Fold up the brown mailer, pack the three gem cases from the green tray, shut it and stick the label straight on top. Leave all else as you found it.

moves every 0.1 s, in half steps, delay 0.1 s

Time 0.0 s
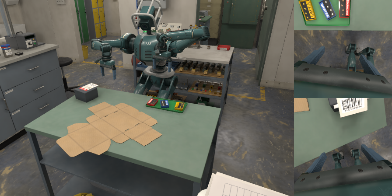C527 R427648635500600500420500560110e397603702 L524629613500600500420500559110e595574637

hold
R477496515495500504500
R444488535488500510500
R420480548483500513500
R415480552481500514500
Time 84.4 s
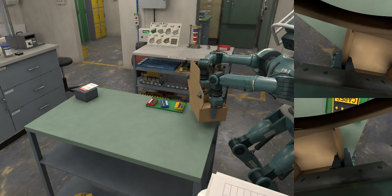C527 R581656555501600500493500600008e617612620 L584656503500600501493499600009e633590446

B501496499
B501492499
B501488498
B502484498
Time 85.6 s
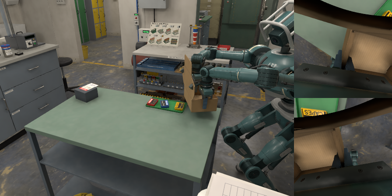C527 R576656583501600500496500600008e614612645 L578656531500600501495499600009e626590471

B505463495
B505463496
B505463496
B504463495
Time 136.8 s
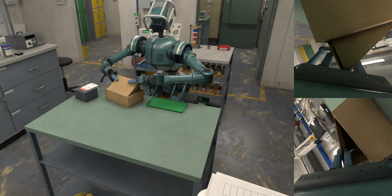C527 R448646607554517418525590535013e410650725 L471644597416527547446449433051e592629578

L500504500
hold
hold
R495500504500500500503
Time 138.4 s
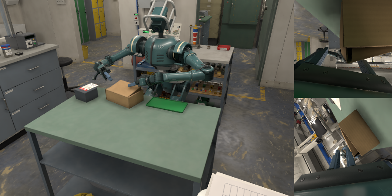C527 R434645619555516418524591534018e412649737 L474651602423541549439478424090e592623577

L504522505507498481500
L501518502
hold
hold
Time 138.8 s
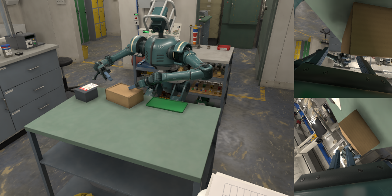C527 R434645619555516418524591534018e412649737 L475654603427547550438487422090e590621576

hold
hold
R489470505501506502500 L502480491500500492495
R475440514500516506500 L500454479496500485481
R449438533500530515500 L497448461486498475500
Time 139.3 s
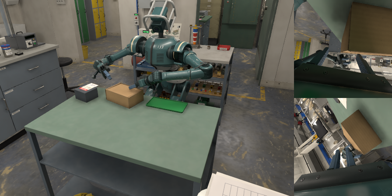C527 R431638620550517415524591533018e410645740 L475650601430551549438489423077e589617576

R426456546501544518503 L500466444480498466479
R420486542500550521500 L501476437479498462500
R428516531500548521500e510422562 L503478439479498462480e451440497
R445538518498536515500e507450531 L503480445480498468500
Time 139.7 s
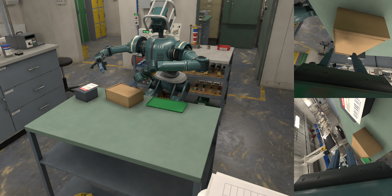C527 R415635629514523404520595526021e411627756 L475643588446575539437495423048e580605574

R462550507498522509500e504488513 L501482454482498474500
R473562500500516506500e504522499 L500486458485498475486
R479576493500512506500 L503482451483498471500
R484590488 L505476444480498466500
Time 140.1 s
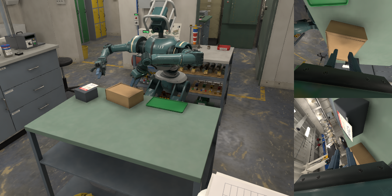C527 R408648629499522403517596522021e412630757 L476639578463589528437498422028e570596575

R488572489 L502482458484498473500
R494530495 L499492484
hold
L502502499
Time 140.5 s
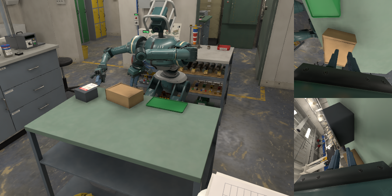C527 R407657627499522402517596522021e412634755 L476637573474594522438500422028e564592576

R500502500
hold
L500500500
Re502506501
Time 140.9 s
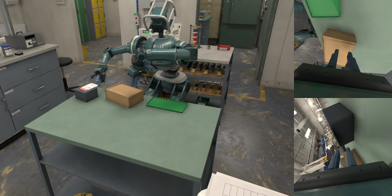C527 R407658627499522403517596522021e412635755 L476637573473594521438500422028e564592576

Re507516502
R498500501e511528503
Re513532502
Re515536502
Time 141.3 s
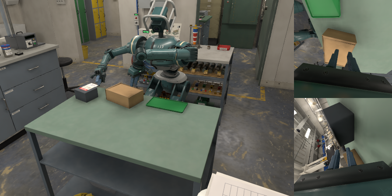C527 R407658627499523403517596522021e414640755 L476637573473594522438500422028e564592576

Re518542499
Re523548500
Re527554494
R490502493501494498500e516540483
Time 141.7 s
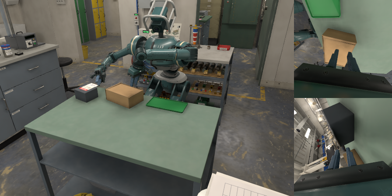C527 R407658627499522403517596522021e418647755 L476637573473594522438500422028e564592576

R478502481500486494500e499524467
R474496474496482495500e492520459
R477496471e492518459
R485496475500498500479
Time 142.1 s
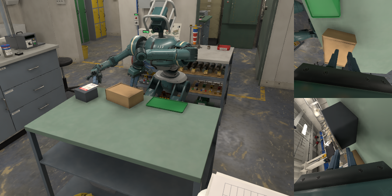C527 R402657622510521403518596523021e419655747 L476637573473594521438500422028e564592576

R492496488
R498494499500500500500
R501494502
R501492502500500500500
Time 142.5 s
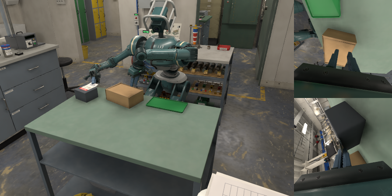C527 R401655621509521403517596522000e418655745 L477637573473594521438500422028e564592576

R501480502498500501500
R502452501490500507500
R506422500474500518500
R526424495471502521500
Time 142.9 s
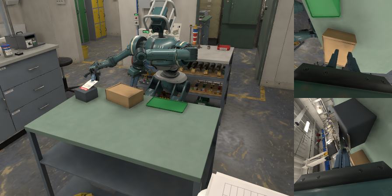C527 R401645621509512401510599513000e418655745 L476637573473594522438500422028e564592576

R556452484481502514500
R581478477492500507500e496496493
R592494471495500504500e519540472
R594500471e547580453
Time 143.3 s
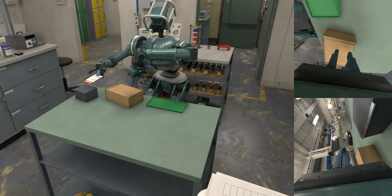C527 R417639616507503400503600503000e419658742 L476637573473594521438500422028e564592576

R592502471498502501500
R594500471497502503500
R594502471497502503500
R594502471499502502500
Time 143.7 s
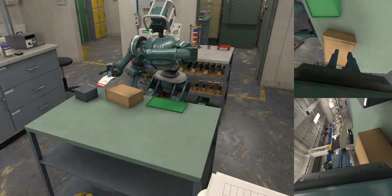C527 R438639610506501400502600501000e434676729 L476637573473594521438500422028e564592576

R594502471499502502500
R594502473497502503500
R594502473e597540447
R580500475499502502500e599532455
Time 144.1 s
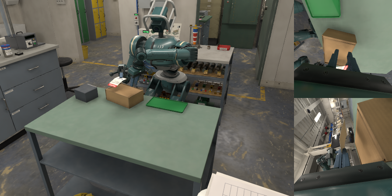C527 R456640604504500400501600500000e448685720 L476637573473594521438500422028e564592576

R542500486e562516476
hold
R498502501
hold
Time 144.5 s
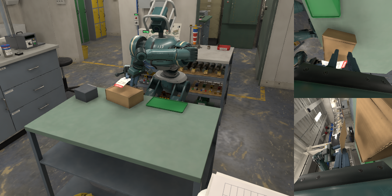C527 R464640602503499400500600499000e462689713 L476637573473594521438500422028e564592576

hold
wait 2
R498502501
hold
hold
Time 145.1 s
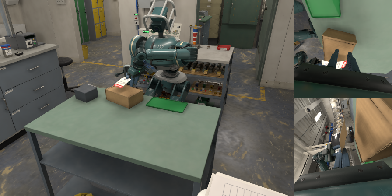C527 R464640602504499400500600499000e462689714 L476637573473594522438500422028e564592576

hold
R499530496500498500500e521506515 L470510525
R498556494e539510528 L440518551
R498554499e539510528 L428522560
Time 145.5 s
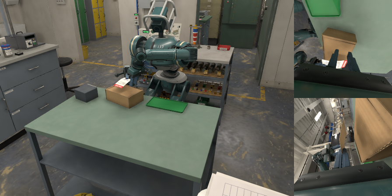C527 R464645601504500400500600500000e466690717 L472638576473594522438500422028e559592577

R501536502e533506520 L431524555
R502520499 L436538552500500500500
L444548545
L469550528
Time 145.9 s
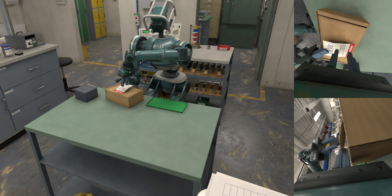C527 R464651601505499400500600499000e470691719 L457646589474594522437501422028e545594579

L490546509
L500536500
R500494500498500499514 L502532499
R500484500 L502532499
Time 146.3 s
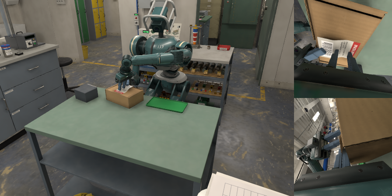C527 R464652601505501400500600501000e471691719 L454652591473594522438500422028e544597579

R501480502
R513490515e525504507
R515496531498500501506e542504521 L500514500
R483492542e504500534 L503492503
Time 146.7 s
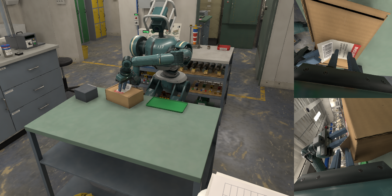C527 R466649604505499400500600499018e476691721 L454653591473594521438500422028e544598579

R443486548500500500507 L507472510
R427482550 L520470525
R425480551500500500507 L532486539
R425482549 L525508530e520490496
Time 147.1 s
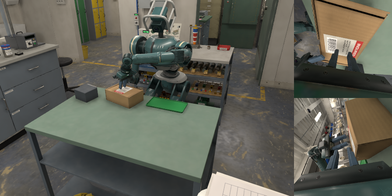C527 R454646615505499400500600499031e462689731 L458649595474594522437500422028e548594578

R425482549500500500506 L513522515
R425482551e436464560 L506530507
R430484547 L502530501
R456490529 L500518500
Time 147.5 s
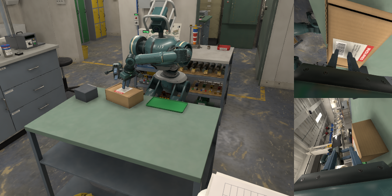C527 R438641626505499400500600499040e447681744 L460654598473594522438500422028e549595578

R484498509 L500510500
L501484498
L507454494
L526442482
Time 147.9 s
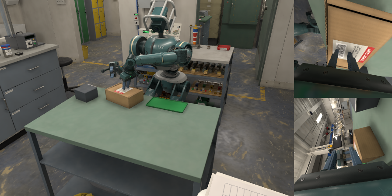C527 R434641628505499400500600499040e445679746 L461651598474594522438500422028e550593578

L549454469
L565462458
L570460453e569488495
L572460452e570488498
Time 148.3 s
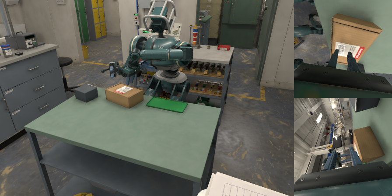C527 R434640628505499400500600499040e445679746 L472641591473594522438500422028e564591577

L566464456
L542478473
hold
hold
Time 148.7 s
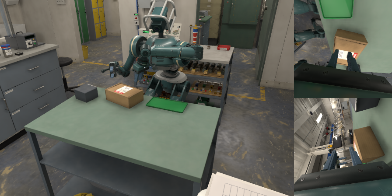C527 R434640628505499400500600499040e446679746 L484634583473594522437500422028e573590577

hold
hold
hold
hold
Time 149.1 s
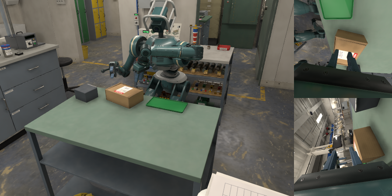C527 R434640628505499400500600499040e446679746 L483635583474594522437500422028e572590577

hold
hold
hold
hold
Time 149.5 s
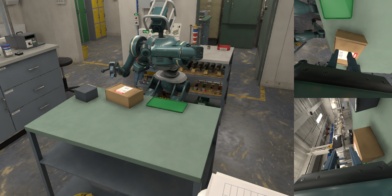C527 R434640628505499400500600499040e446679746 L483635583474594522437500422028e572590577

hold
hold
hold
hold
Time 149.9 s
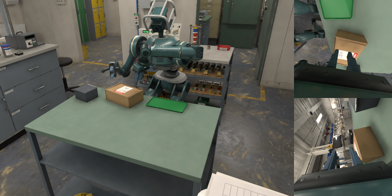C527 R434640628505499400500600499040e446679746 L483635583474594522437500422028e572590577

done
